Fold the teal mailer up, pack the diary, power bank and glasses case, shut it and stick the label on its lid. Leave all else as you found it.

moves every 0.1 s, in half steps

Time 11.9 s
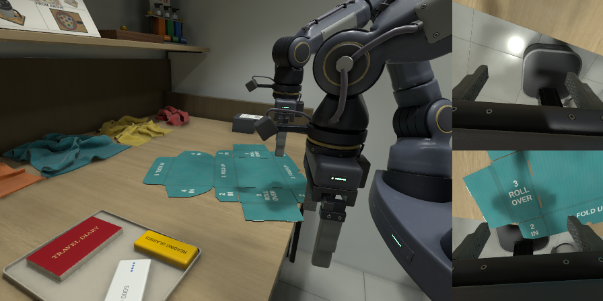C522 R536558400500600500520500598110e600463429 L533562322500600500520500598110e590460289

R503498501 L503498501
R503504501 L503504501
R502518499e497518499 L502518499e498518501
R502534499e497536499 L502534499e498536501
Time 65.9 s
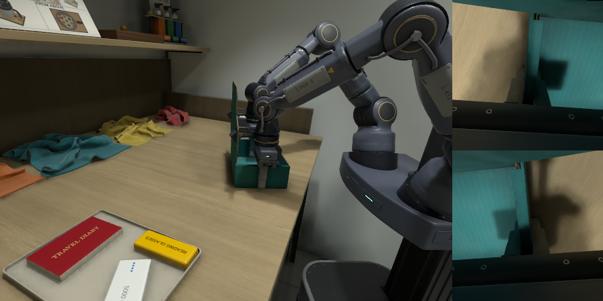C522 R526591465499600500497500600010e584485488 L528591408499600500497500600009e581487373

R503516494499500498500
hold
hold
R504504495 L505506497
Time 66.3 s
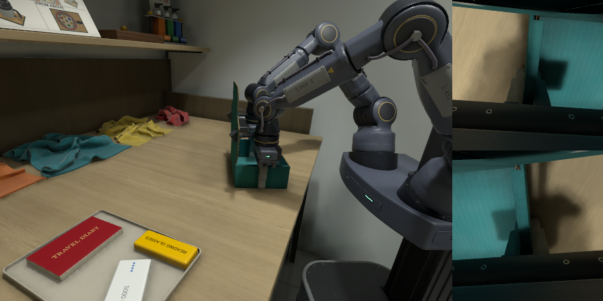C522 R526591465499600500497499600009e584485488 L528591408499600500497500600009e581487373

R503494496 L504496500
R504484498 L504486500
R503476501 L504478503
R503482501 L504484503
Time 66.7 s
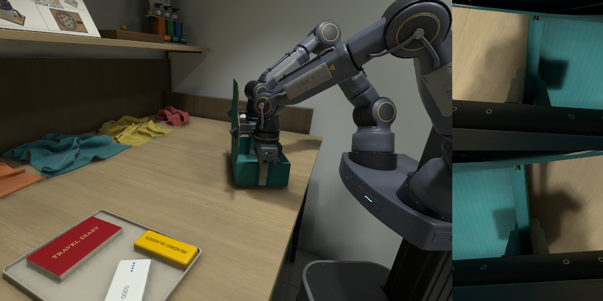C522 R526588465500600500497500600009e586484489 L528588408500600500497500600009e583486372

hold
hold
hold
B500501499
B502505495
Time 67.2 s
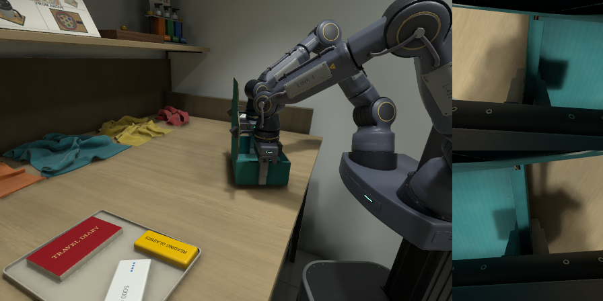C522 R526588466500600500497500600009e586483489 L528588408500600500497500600009e583486372

B506514487
B510525478
B514534468
B517542460
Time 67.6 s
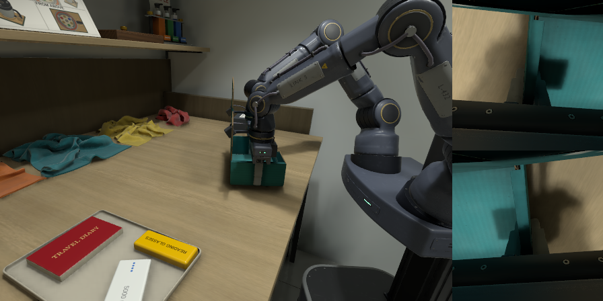C522 R525588464500600500504500600009e586483483 L523588406500600500504500600009e575486367

B521548454
B523554449
B526559445
B526560444
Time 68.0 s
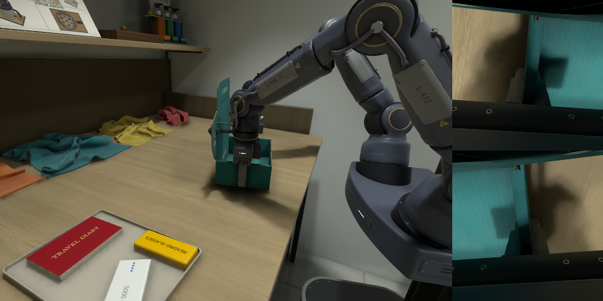C522 R523588460500600500519500598009e586483470 L512588403500600500519500598009e557486357

B527561442
B526559443
L503498501 B525556446
B522551451
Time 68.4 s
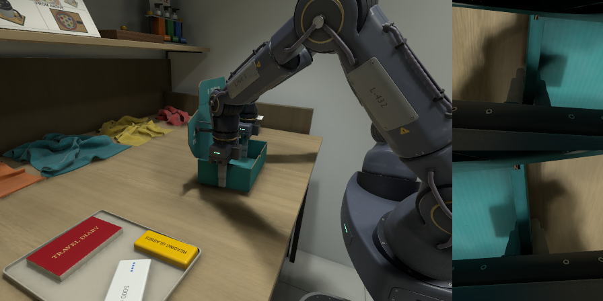C522 R519588456500600500535500594009e583483455 L498588403500600500536500593009e535486349

B520546456
B516539463
B512530472
B508520481
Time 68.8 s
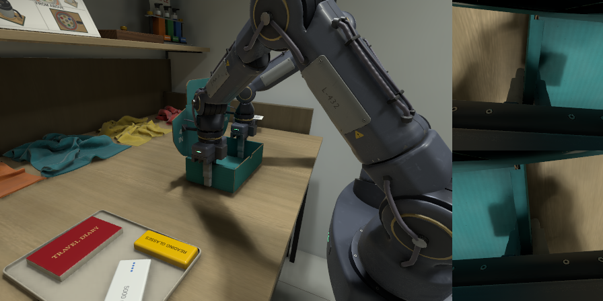C522 R516588454500600500546500589009e580483446 L489588403500600500546500589009e520486346

B504510490
hold
hold
hold
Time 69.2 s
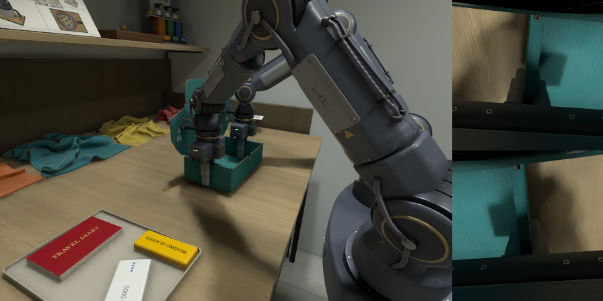C522 R516588455500600500547500588009e579483445 L489588404500600500548500588009e518486346

hold
hold
hold
R500498496 L500498496500500500500
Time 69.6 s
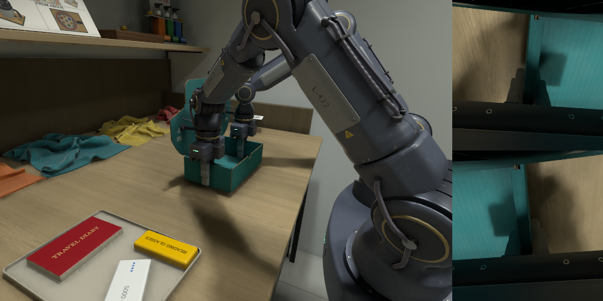C522 R516588455500600500547500588009e579483445 L488588404500600500548500588009e518486346

R488500482 L488500482
R474502464 L474502464
R468502456 L466502457
R468502456 L468502456
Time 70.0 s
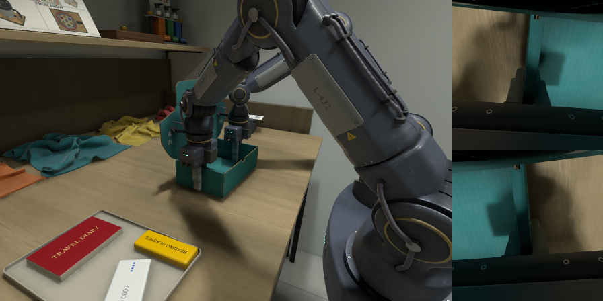C522 R511588448500600500548500588009e575485442 L483588398500600500548500588009e516485342

R468502458 L468502458
R468502458 L468502458
R468500458 L468502458
R470502461 L470502461
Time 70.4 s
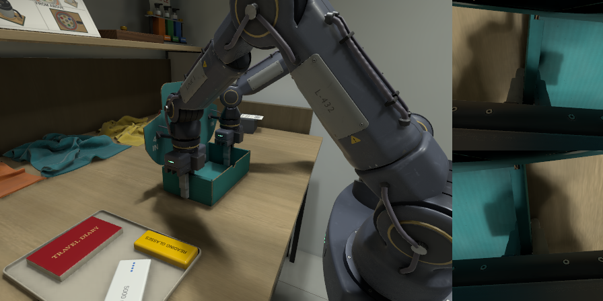C522 R503589438500600500548500588009e569487438 L475589388500600500548500588009e514486337

R481508474 L481508474
R492512489 L492512489
R499510498 L499508498
R502502499
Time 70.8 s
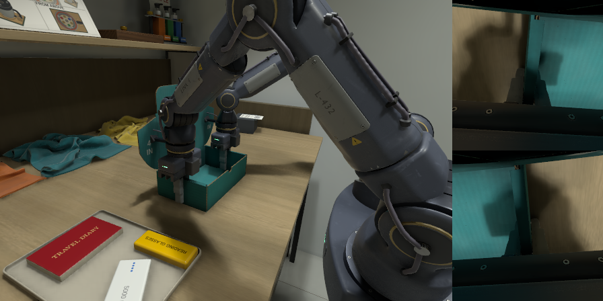C522 R501591436500600500548500588009e566488437 L473591385500600500548500588009e513486335

hold
hold
L502498499500500500500
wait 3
R502502499500500500540 L502498499500500500540
R502502499500500500540 L502500499500500500540
R502502499500500500540 L502498499500500500540
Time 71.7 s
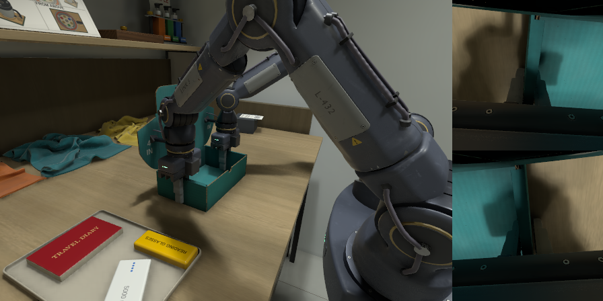C522 R501591436500600500548500588023e566488437 L473591385500600500548500588011e513486335

R503500501500500500534 L502498499500500500540
L502498499500500500540
L502500499500500500540
L500500500500500500540
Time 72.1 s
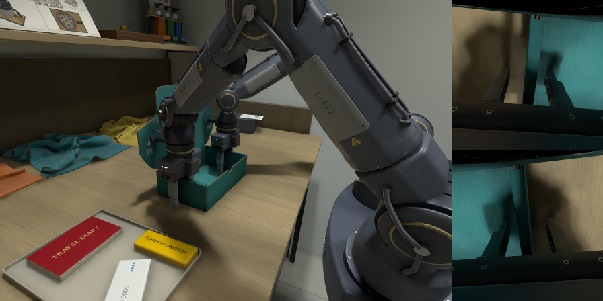C522 R501591436500600500548500588050e566488437 L473591385500600500548500588052e513486335

L500498500500500500540
L502498499500500500540
L503498501500500500535
hold
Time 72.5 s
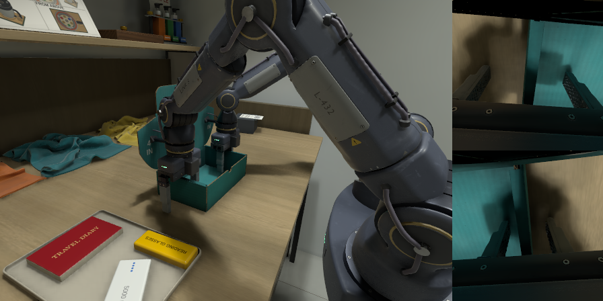C522 R501591436500600500548500588050e566488437 L473591385500600500548500588109e513486335

hold
hold
hold
R502486499 L504486498
R502450499 L504454498
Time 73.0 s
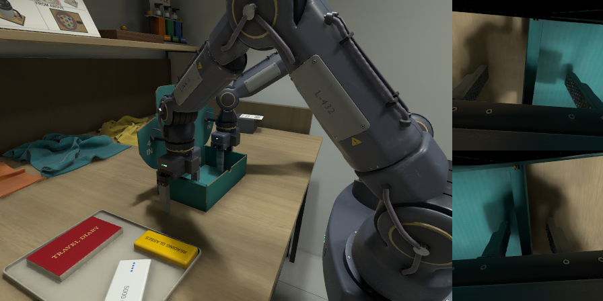C522 R501590436500600500548500588050e566488437 L473590385500600500548500588109e513486335

R502420499 L504426498
R504410498 L504416500
R510412506 L500416491500506500500
R532420526 L492426468500522500500
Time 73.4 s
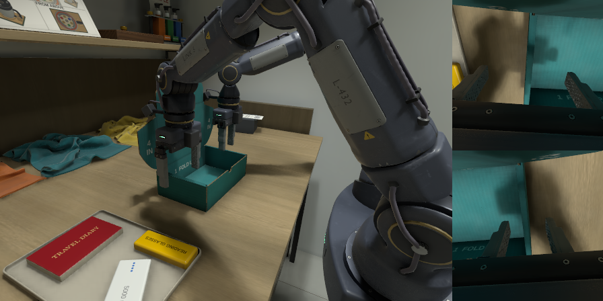C522 R501572436500600500548500588050e574482435 L473573385500600500549500587109e519480330

R556432545500496500500 L484444440500540500500
R579448560500488500500 L477466419500556500500
R583462558499476498500 L471488411498564501500
R571464548501460497500 L461498410498568501500
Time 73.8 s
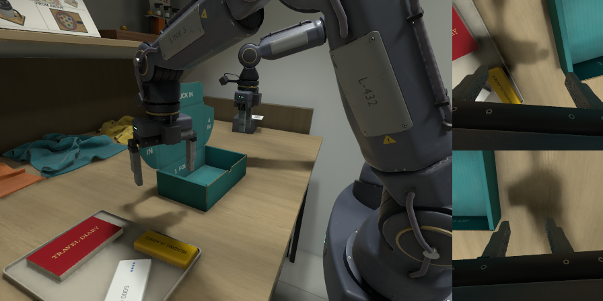C522 R516560448499600500539501592050e590475439 L468565369500600500579500562109e521478318

R555466534502450499500 L453500421500568500500
R548468526500446500500 L440502430500568500500
R545470521500446500500 L431506439498568501500
R544470522500446500500 L421510449498570501500
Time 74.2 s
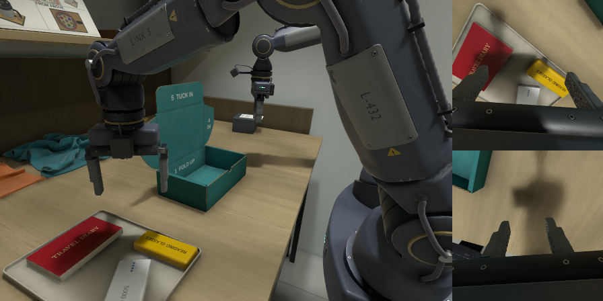C522 R528552455499600500495500600050e602472441 L453566352500600500600500509109e516481311

R536472517500456500500 L415514455500570500500
R521486509500476500500 L413520456500566500500
L418536460500556500500
L428566466501536502500
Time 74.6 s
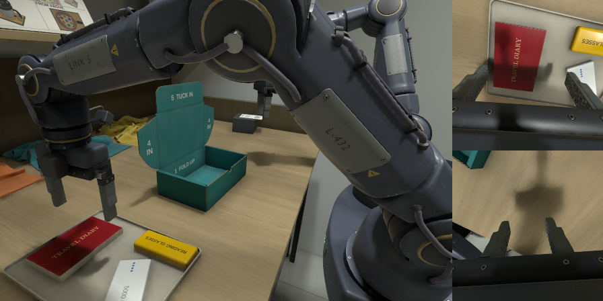C522 R532550457499600500479500598050e607471441 L434573343501600500593499464109e504493310

L450574474499516503500
R502498499 L477544487
hold
hold
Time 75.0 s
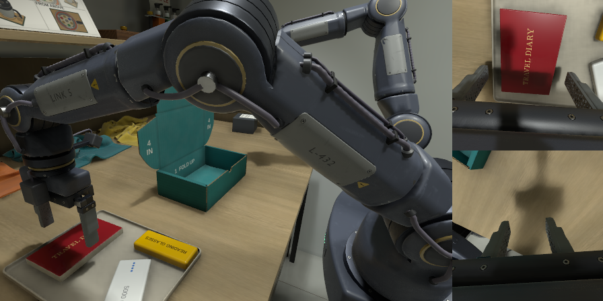C522 R532550457499600500480500598050e607471441 L429581340500600500592500461109e498501310

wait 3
L503498501
R503500501
L503498501
hold
hold
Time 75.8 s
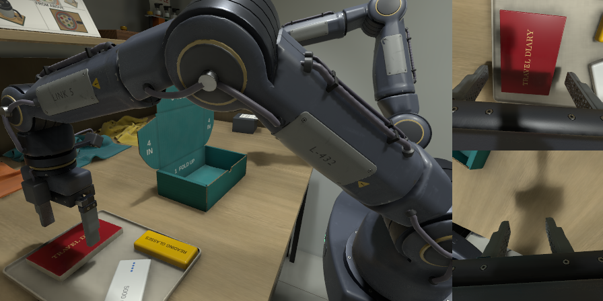C522 R532550457500600500480500598050e607471441 L429581341500600500592500461109e499500311

L506506506500500500496
L508516511
L508522514500502500500
L507522512
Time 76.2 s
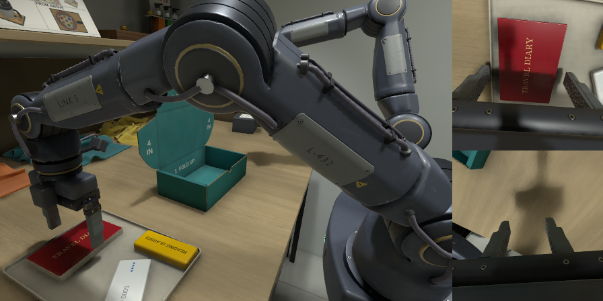C522 R532550457500600500480500598050e607471441 L430585343500600500592500460105e498501311

L506524508
L505524502
L512514496
L517506493
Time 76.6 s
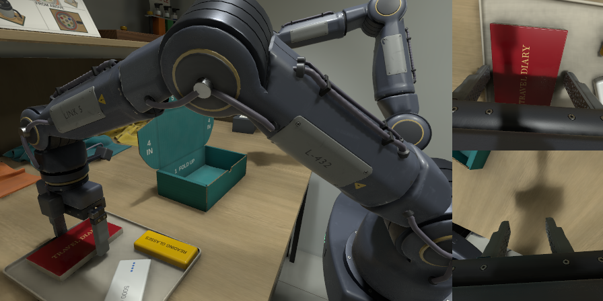C522 R532550457500600500480500598050e607471441 L432589343500600500592500460105e497502311

R504498500 L512506493
L507510496
L502508499
hold
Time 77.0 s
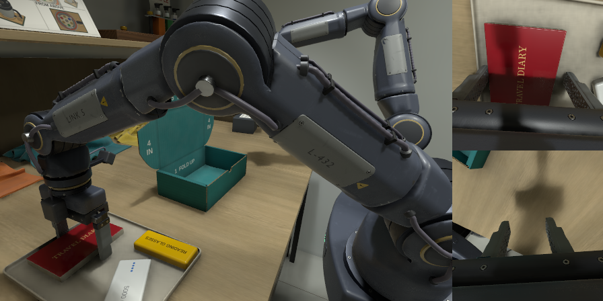C522 R532550457500600500480500598050e607471441 L433591343500600500592500460105e498501311

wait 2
L503498501500500500460
L503498501500500500460
L502498499500500500460
L502498499
L504498498500500500460
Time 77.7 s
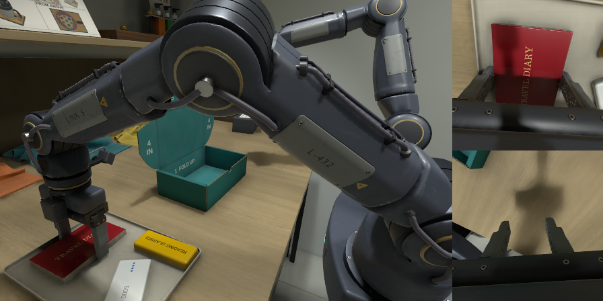C522 R532550457500600500480500598050e607471441 L433591343500600500592500460089e498502311

L502498499500500500490
L502498499500500500490
L503498501500500500490
L503472501
L502426499
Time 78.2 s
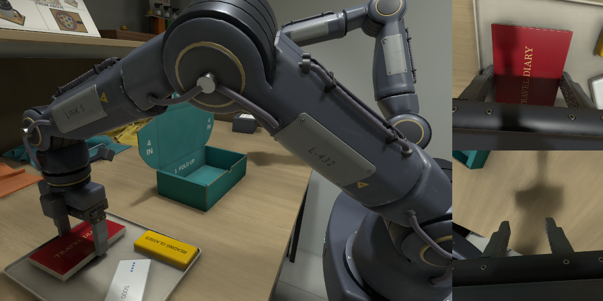C522 R532550457500600500480500598050e607471441 L433587343500600500592500460089e498501311

L509394504
L526390511
L551414523500502500500
L581446536502504499500
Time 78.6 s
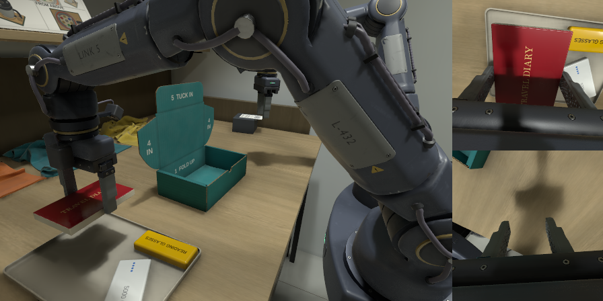C522 R532550457500600500480500598050e607471441 L441567346500600500591500459089e506491310

L597474546502504499500
L601486553500504500500
L595492563500504500500
L587496574500504500500
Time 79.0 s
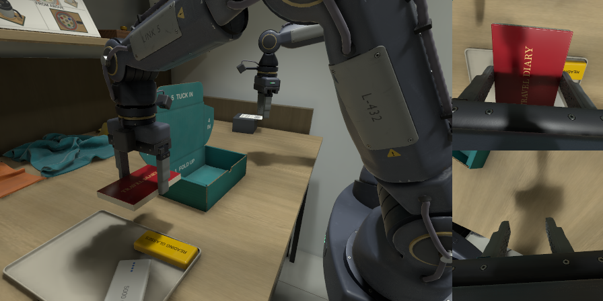C522 R532550457500600500480500598050e607471441 L462564359499600500590501457089e517481309

L574498583
L564498595499502498500
L555500600499504498500
L547502602
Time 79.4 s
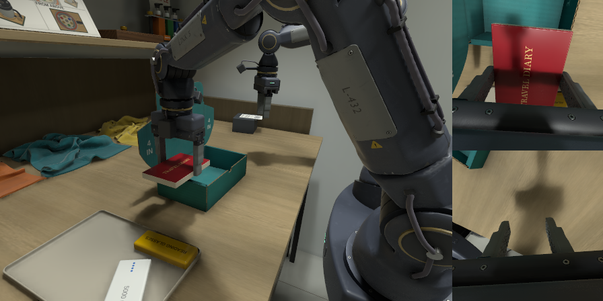C522 R532550457500600500480500598050e607471441 L474565377500600499589499455089e518480318

L544500604503502501500e483516557
L546500603503502501500
L546500603500502500500
L547500604500504500500
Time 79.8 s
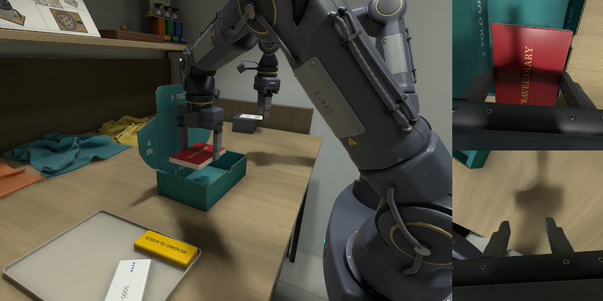C522 R532550457499600500480500598050e607471441 L485565403500600500588500453089e515483332

L536500580
L516500534
hold
hold
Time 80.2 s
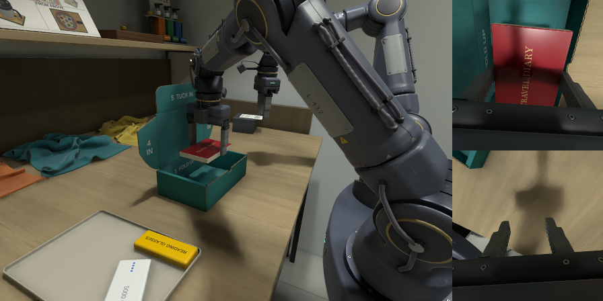C522 R532550457499600500480500598050e607471441 L488566410500600500588500452089e515486340

L501498497
hold
hold
L501498497
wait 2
L499522498
L498550501
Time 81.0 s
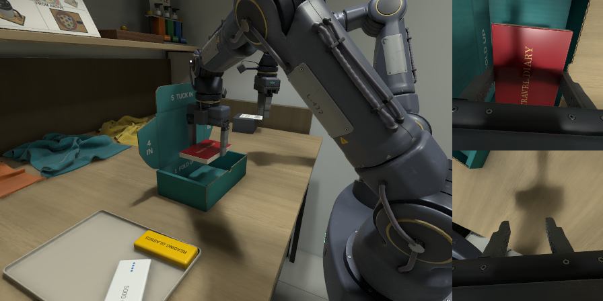C522 R532550457499600500480500598050e607471441 L488568410500600500588500452089e514486340

L498564501500498500500
L500570500
L501570497
L503570496
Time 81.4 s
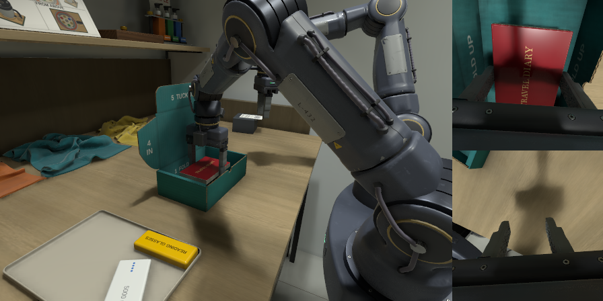C522 R532550457499600500480500598050e607471441 L487583411500600500588500453089e511491344

L502546499
L502524499
L502512499
L501510497
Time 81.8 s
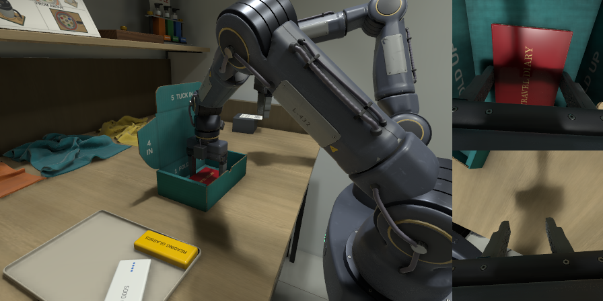C522 R532550457499600500480500598050e607471441 L487590411500600500588500453089e509494346

L501506497
hold
hold
L502498499
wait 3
L501498497500500500510
L501498497500500500508
hold
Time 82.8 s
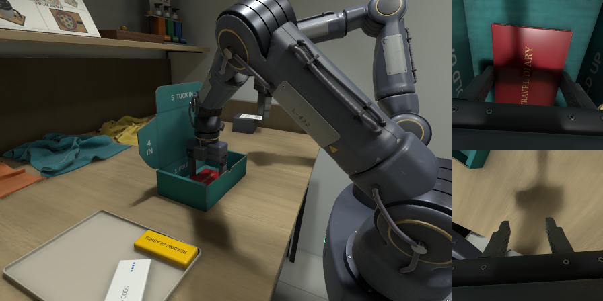C522 R532550457499600500480500598050e607471441 L487591411500600500588500453089e509494346

hold
hold
hold
L500484500
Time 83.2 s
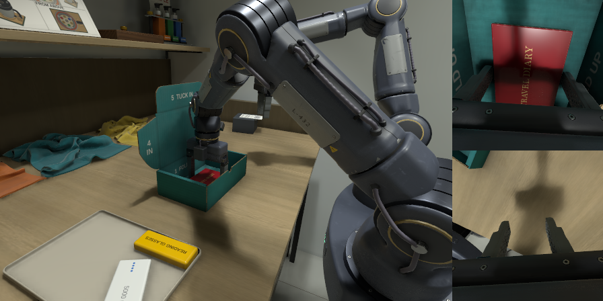C522 R532550457499600500480500598050e607471441 L487591411500600500588500453097e509494346

L500448500
L501416497
L503406496
L500410482500498500500
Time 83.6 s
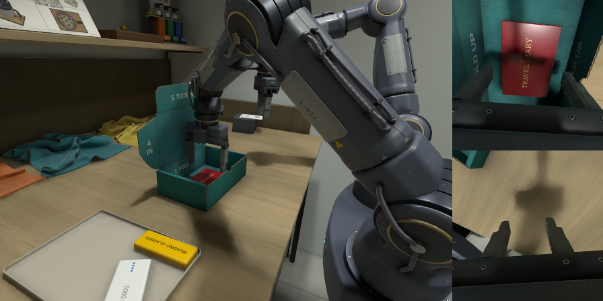C522 R532550457499600500480500598050e607471441 L487579411500600500588500453097e513489342

L496430446500494500500
L490456410500490500500
L488480388500486500500
L488492380500484500500
